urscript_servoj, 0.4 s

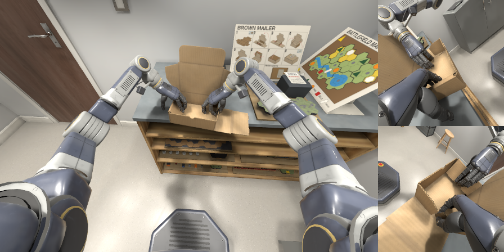R joints 19 75 -63 50 84 -88 -65, 590 -109 877, 1 -20 -98, -2 98 -20, 23, tips 18 48 122, 20 62 125, 5 110 122, -13 110 120, -29 108 100. L joints 21 72 -57 46 92 -89 -74, 594 113 885, 0 -3 -100, 6 100 -3, 85, tips 15 3 125, 22 -96 127, 4 -98 126, -12 -97 122, -28 -97 106. Torso joints 511. Base. Head 3 51. Camera 107 4 1366, 62 4 -78, 6 -100 0
servoj([0.3283, 1.3073, -1.1082, 0.8702, 1.4716, -1.5444, -1.1302]) # right
rq_move(193) # right
set_thumb([0.018, 0.048, 0.122]) # right
set_index([0.020, 0.062, 0.125]) # right
set_middle([0.005, 0.110, 0.122]) # right
set_ring([-0.013, 0.110, 0.120]) # right
set_little([-0.029, 0.108, 0.100]) # right
servoj([0.3737, 1.2617, -0.9971, 0.8010, 1.5984, -1.5579, -1.2999]) # left
rq_move(30) # left
set_thumb([0.015, 0.003, 0.125]) # left
set_index([0.022, -0.096, 0.127]) # left
set_middle([0.004, -0.098, 0.126]) # left
set_ring([-0.012, -0.097, 0.122]) # left
set_little([-0.028, -0.097, 0.106]) # left
set_torso([0.511])
set_base([0.000, 0.000, 0.0000])
set_head([0.0602, 0.8982])

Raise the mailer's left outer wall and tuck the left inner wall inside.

servoj([0.3118, 1.3094, -1.1265, 0.8488, 1.4538, -1.5454, -1.1296]) # right
rq_move(231) # right
set_thumb([0.020, 0.063, 0.114]) # right
set_index([0.020, 0.050, 0.121]) # right
set_middle([0.005, 0.110, 0.123]) # right
set_little([-0.029, 0.109, 0.100]) # right
servoj([0.2810, 1.3230, -0.9959, 0.6039, 1.6058, -1.6143, -1.4764]) # left
rq_move(24) # left
set_index([0.021, -0.102, 0.123]) # left
set_middle([0.003, -0.096, 0.126]) # left
set_little([-0.028, -0.098, 0.106]) # left
set_base([0.000, 0.000, 0.0002])
